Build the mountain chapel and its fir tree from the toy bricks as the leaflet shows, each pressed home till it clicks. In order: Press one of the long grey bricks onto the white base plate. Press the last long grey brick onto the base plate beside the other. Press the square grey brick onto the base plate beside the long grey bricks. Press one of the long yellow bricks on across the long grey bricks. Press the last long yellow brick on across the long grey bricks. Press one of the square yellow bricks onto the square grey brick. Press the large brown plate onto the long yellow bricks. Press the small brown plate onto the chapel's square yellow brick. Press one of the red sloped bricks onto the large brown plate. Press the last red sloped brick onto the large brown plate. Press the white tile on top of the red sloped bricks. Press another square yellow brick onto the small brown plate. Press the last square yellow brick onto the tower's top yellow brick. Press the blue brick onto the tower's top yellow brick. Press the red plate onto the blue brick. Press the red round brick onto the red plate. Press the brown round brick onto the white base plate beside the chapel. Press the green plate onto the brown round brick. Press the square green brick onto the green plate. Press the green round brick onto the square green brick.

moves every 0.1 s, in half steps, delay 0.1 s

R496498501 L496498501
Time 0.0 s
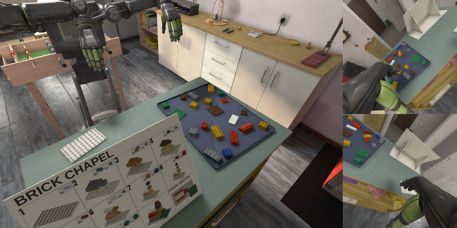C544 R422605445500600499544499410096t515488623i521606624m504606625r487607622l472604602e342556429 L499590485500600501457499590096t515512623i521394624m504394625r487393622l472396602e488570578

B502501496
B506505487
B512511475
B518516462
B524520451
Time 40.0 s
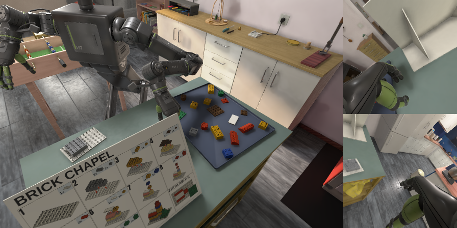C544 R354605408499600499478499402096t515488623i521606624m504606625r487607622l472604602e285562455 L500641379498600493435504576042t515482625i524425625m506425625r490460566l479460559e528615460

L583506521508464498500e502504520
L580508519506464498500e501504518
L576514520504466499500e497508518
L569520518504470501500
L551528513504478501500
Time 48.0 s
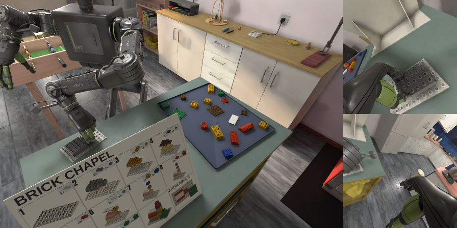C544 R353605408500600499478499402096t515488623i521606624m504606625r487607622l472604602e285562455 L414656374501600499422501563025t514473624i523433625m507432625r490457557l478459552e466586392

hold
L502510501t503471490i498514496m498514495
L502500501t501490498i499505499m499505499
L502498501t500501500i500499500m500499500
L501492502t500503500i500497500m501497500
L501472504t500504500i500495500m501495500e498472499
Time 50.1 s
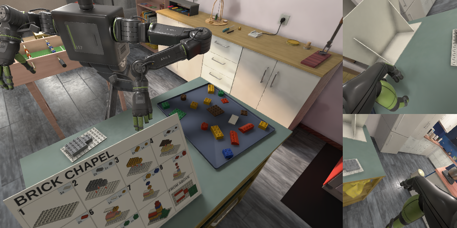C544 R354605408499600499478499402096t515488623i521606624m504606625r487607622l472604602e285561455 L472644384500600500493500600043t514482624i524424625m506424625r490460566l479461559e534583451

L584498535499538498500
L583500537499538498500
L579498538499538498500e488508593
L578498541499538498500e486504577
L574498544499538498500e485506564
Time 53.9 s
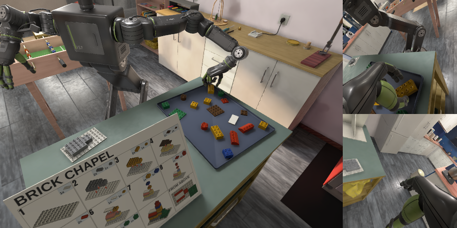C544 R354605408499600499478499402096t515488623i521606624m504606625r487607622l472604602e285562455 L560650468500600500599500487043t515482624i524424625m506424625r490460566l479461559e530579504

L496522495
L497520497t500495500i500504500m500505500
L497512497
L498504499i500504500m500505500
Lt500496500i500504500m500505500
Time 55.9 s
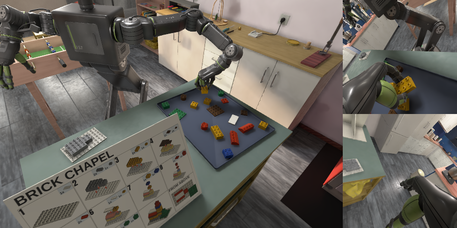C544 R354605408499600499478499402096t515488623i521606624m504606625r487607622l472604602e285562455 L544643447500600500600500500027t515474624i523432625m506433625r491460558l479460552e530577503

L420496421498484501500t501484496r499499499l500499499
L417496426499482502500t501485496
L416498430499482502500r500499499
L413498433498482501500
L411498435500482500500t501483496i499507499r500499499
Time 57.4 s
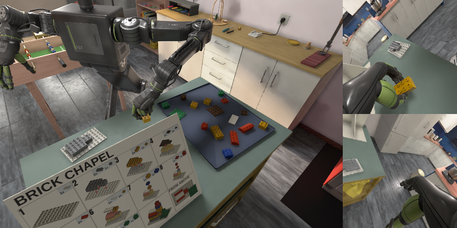C544 R354605408499600499478499402096t515488623i521606624m504606625r487607622l472604602e285562455 L471642394500600500588500547027t515475624i523433625m506433625r490457556l478458551e536579462

L402496453501482502500
L402496453499482502500t501485496i499506498
L402496453498482501500t500487497
L402496453500482500500t500488497i500505499m500507498e444514395
L402498455500482500500
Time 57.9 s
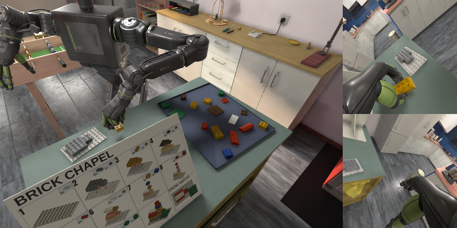C544 R354605408499600499478499402096t515488623i521606624m504606625r487607622l472604602e285562455 L443642381500600500580500560027t515475624i523433625m506433625r490457556l478458551e527586434

L402496455498482501500t501487497
L404498454498482501500
L407502455500484500500
L412508458500484500500t501489498m499507498
L421514462498486501500t501490498i499504499m499506498
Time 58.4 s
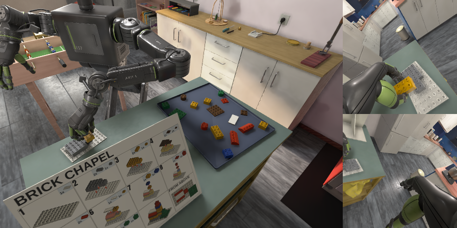C544 R354605408499600499478499402096t515488623i521606624m504606625r487607622l472604602e285562455 L417643367500600501569499572027t514475624i524432625m507433626r490457556l478458551e506589409

L445522474498490501500
L472528487t500491498
L491518498
L501504502m500505498
hold
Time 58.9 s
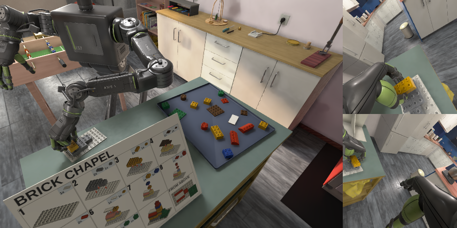C544 R354605408499600499478499402096t515488623i521606624m504606625r487607622l472604602e285562455 L404648361501600500563499577027t515475624i523432625m506433625r490457556l478458551e493594402

hold
L501498502500498500500t501490498m500506498
hold
L499500502501502502500
L499502502502506501500
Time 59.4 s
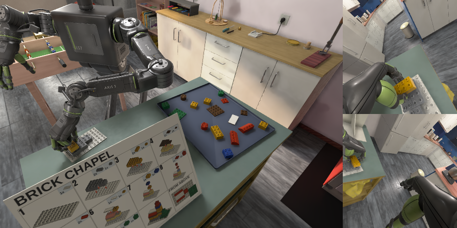C544 R354605408500600499478499402096t515488623i521606624m504606625r487607622l472604602e285562455 L404648361500600500563500578027t515475624i523433625m506433625r490457556l478458551e493594402

L498504501
L498504501500502500500
L501506502
L501506502
L501506502e498498499
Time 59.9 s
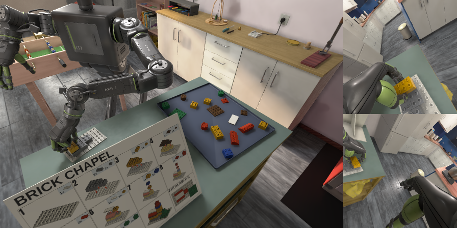C544 R354605408500600499478499402096t515488623i521606624m504606625r487607622l472604602e285562455 L403650361500600501565499576027t515475624i523433625m506433625r490457556l478458551e493595402

hold
Lt500489497
Lt500488497
Li500504499
L501502504t500494499i500502499m500503499
L501500504t500500501i499500500m500501500
L501498502t500502500i500498500m500498500
L501496502t500504500i500496500m500496500
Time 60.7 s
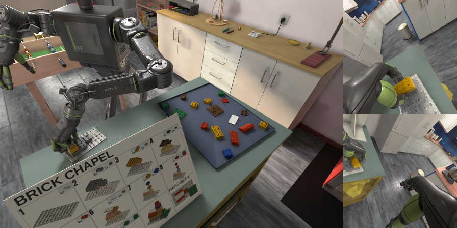C544 R354605408500600499478499402096t515488623i521606624m504606625r487607622l472604602e285562455 L403650361500600501565499576028t514476624i523432625m506433625r490457556l478458551e493594401

L503488503i500496500m500496500
L503472503498500501500t500503500
L498468499496500501500t501501500m500498500r500502503l500500503
L492478494497500503500r500503504l500501503
L484490486497500503500i501499500r500502507l501502506
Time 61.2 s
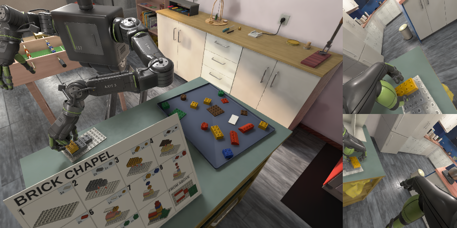C544 R354605408499600499478499402096t515488623i521606624m504606625r487607622l472604602e285561455 L403646361500600500565500576037t514480624i523428625m506428625r490457557l478458551e493593401

L475498478496500501500l500501503
L478504481496500501500r500500504l500500503
L489508491r500500502l500500502
L499516498t500499500r500500502
L503526503r500500502
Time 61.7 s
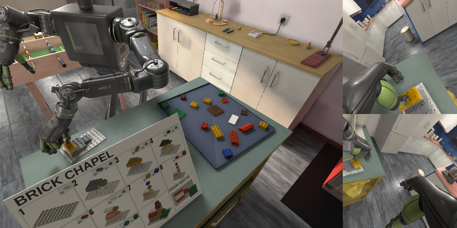C544 R353605408500600499478499402096t515488623i521606624m504606625r487607622l472604602e285561455 L398645356498600497565504576038t515480624i524427625m506427625r490460564l478460557e489593399

L503536503l500500501
L504540501t500498500
L504544501t501497500l500501501
hold
hold
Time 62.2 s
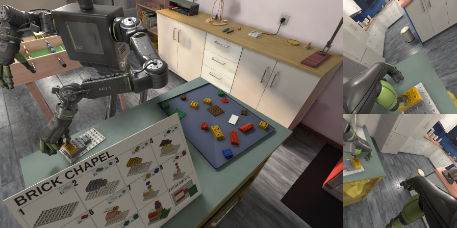C544 R354605408499600499478499402096t515488623i521606624m504606625r487607622l472604602e285562455 L398646356497600497565504576038t514481624i524427625m506427625r490460566l478460559e488594399

Lt502497501l501500500
hold
L507528502t502497502
L507508502e509496504
L506484500t503498501
L504460501
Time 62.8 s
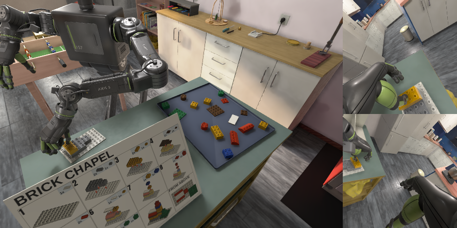C544 R354605408499600499478499402096t515488623i521606624m504606625r487607622l472604602e285562455 L398646356499600498565502576036t515478625i524427625m506427625r490460566l479461559e488593399

L523446508499496502500t500512500i500489500m500489500
L557448519498490501500t499520499i500482500m500481500
L589462521498484501500
L603480521500482500500t499511499
L610494521502482499500
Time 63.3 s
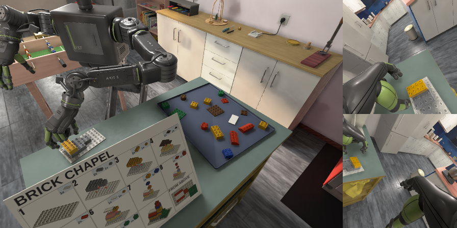C544 R353605408500600499478499402096t515488623i521606624m504606625r487607622l472604602e285561455 L410636358498600497559504580067t516493625i524412625m506411625r490460566l479461559e499588404

L608500524502480499500e576488564
L608502524502480499500t500501500e571484569
L608502522502480499500
L608502524502480499500
L608502524499482498500
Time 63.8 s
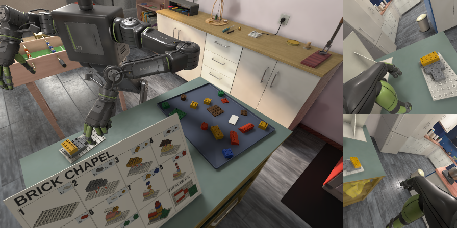C544 R354605408500600499478499402096t515488623i521606624m504606625r487607622l472604602e285562455 L440636364498600498543503590074t515498624i524409625m506409625r490460566l479461559e520585423

L606502522499482498500
L606502522502480499500
L608504522502480499500
L608504522502480499500
L608502522502480499500
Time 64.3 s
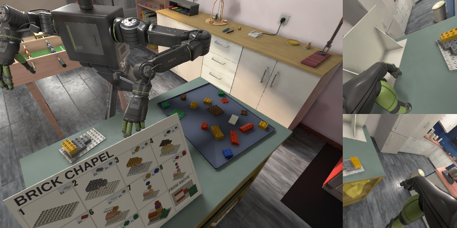C544 R354605408499600499478499402096t515488623i521606624m504606625r487607622l472604602e285562455 L470637369499600498526502597074t515498624i524409625m506409625r490460566l479461559e533582447

L606502522499480498500
L606502524499480498500e510488574
L606504524502480499500e506492567
L608504522502480499500
L608504522500480500500
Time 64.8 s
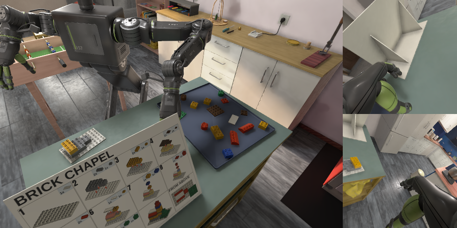C544 R354605408499600499478499402096t515488623i521606624m504606625r487607622l472604602e285562455 L500638375500600499507501600074t515498624i524409625m506409625r490460566l479461559e536578467

L606504524500480500500
L606502522499480498500
L606506522501480498500e497500528
L606508522502482499500
L599514520500482500500
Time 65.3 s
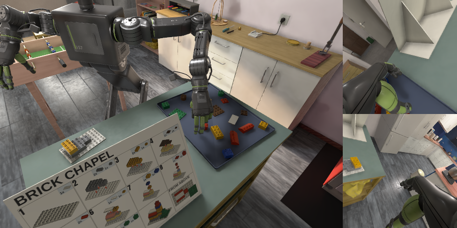C544 R354605408499600499478499402096t515488623i521606624m504606625r487607622l472604602e285562455 L530640381500600500488500599074t515498624i524409625m506409625r490460566l479461559e536575479

L591522520500482500500
L571532516500486500500
L546538510499492498500
L522530504501496498500
L507512502
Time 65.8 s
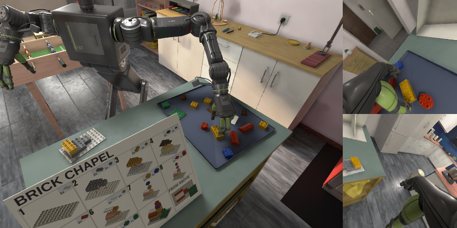C544 R354605408499600499478499402096t515488623i521606624m504606625r487607622l472604602e285562455 L552648385499600500475500597074t515498624i524409625m506409625r490460566l479461559e536575480

hold
hold
hold
hold
L498510499
L497522497
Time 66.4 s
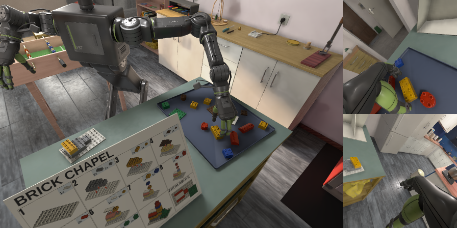C544 R354605408499600499478499402096t515488623i521606624m504606625r487607622l472604602e285562455 L554650385500600501474500597074t515498624i524409625m506409625r490460566l479461559e536576479

L498526499
L496524501t500494500i500506500m500505500
L496516501498502501500
L498506501t500494500i500506500m500505500
Lt500495500i500504500m500505500
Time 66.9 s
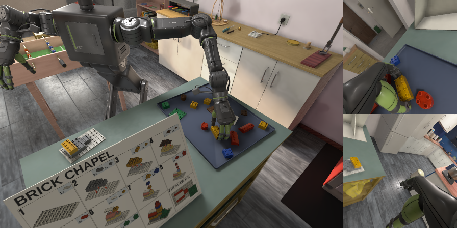C544 R354605408499600499478499402096t515488623i521606624m504606625r487607622l472604602e285562455 L553657385500600500475500597066t515494624i524414625m506412625r490460566l479461559e536576476

Lt500493500i499504500m500503500
Lt501479498i499510499m500509498r500500498l500500498
Lt502467494i499516498m500514497r500500497
Lt502471495l501500497
Lt502474496i499515499r500500497
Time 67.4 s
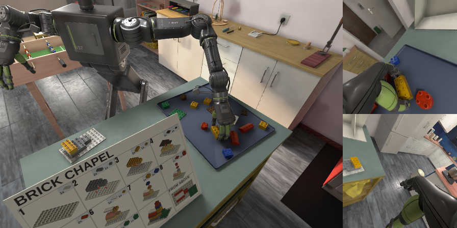C544 R354605408499600499478499402096t515488623i521606624m504606625r487607622l472604602e285562455 L553657385500600500475500597058t515489624i524416625m506416625r490460564l479461558e536576476

Lt502480498i499512500m499510499r500500497l501499498
Lt501485499i499509500m499507500l500500498
L499498502t501488500i499507500m499505500r500500497l500500498
L497496505t501491500i499506500m500504500l500500498
Lt501492500i500505500r500500497l500499498
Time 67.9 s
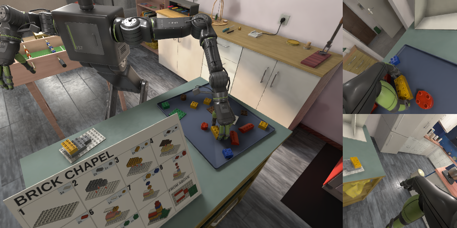C544 R354605408499600499478499402096t515488623i521606624m504606625r487607622l472604602e285562455 L553657385500600500475500597059t515490625i524416626m506416626r490460560l479461554e536576476

Lt501489499i500507499m500505499r500499498
L498498501t501484498i500509499m500507498l500499499
Lt501480497i499511499m500509498r499499499l500499499
L498484501t501480498i499510500m500508499r499499499l500499499
L498458501t501483498i499509499m500507499l500499499e499502517
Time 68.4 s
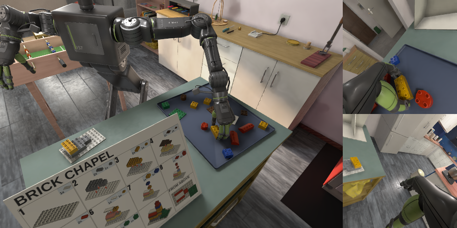C544 R354605408499600499478499402096t515488623i521606624m504606625r487607622l472604602e285562455 L553656385500600500475500597059t515490624i524417625m506417625r490459558l479459552e536576477

L481442499500496500500t501486499i499508499m500506499r500499499e498498521
L446440494500494500500t501487499i499507499m500505499r500499499e498494515
L417452492500490500500t501488500e498492509
L399468489500488500500t501489500i500506500m500504500r500499499e500500494
L392482486502488499500
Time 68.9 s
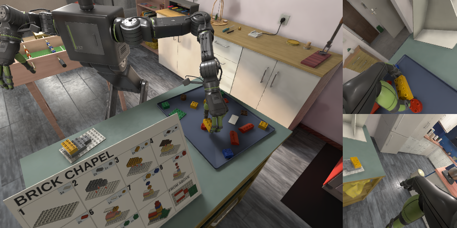C544 R354605408499600499478499402096t515488623i521606624m504606625r487607622l472604602e285562455 L540643384500600500469500595059t515491624i524417625m507416625r490458557l478458551e536575481

L389490483500488500500t501487499
L390496485501486502500t501485499i499508500m499506499
L389496488501486502500i499509500m499507499
L389494488501486502500
L389494488501486502500
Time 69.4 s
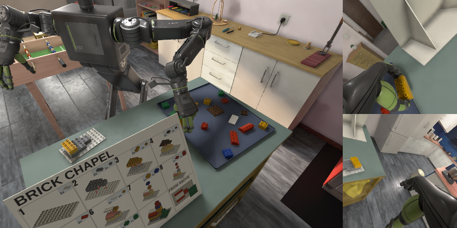C544 R354605408499600499478499402096t515488623i521606624m504606625r487607622l472604602e285562455 L510641380500600500457500591059t515490625i524416626m506416625r490457556l478458551e537577471

L389496488500486500500
L389496488500486500500
L390496487500488500500
L390496487500488500500
L391496489501486502500e442520383
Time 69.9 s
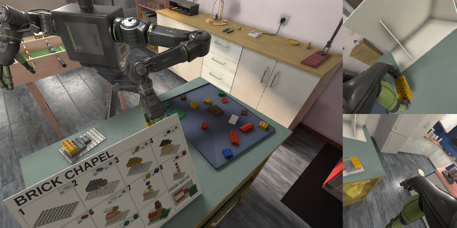C544 R354605408499600499478499402096t515488623i521606624m504606625r487607622l472604602e285562455 L480641376500600500446501584059t515490625i524417626m506416625r490457556l478458551e532583444

L391494489502486501500e428510383
L390494487500486500500
L389496489500488500500
L389496489502488499500
L389496489500488500500e394492417
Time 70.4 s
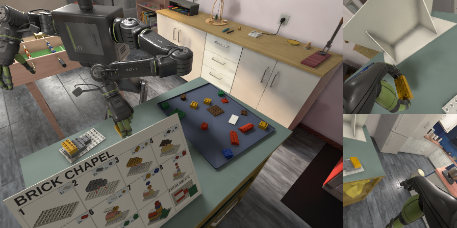C544 R354605408499600499478499402096t515488623i521606624m504606625r487607622l472604602e285562455 L450640372500600500436500577059t515490625i524417626m506416625r490457556l478458551e511588413

L389498489501488502500e386468428
L391496489501486502500e383454439
Re500500500 L393500490500486500500e381452452
L399504489500488500500e383454466
L414512491500490500500e395458480
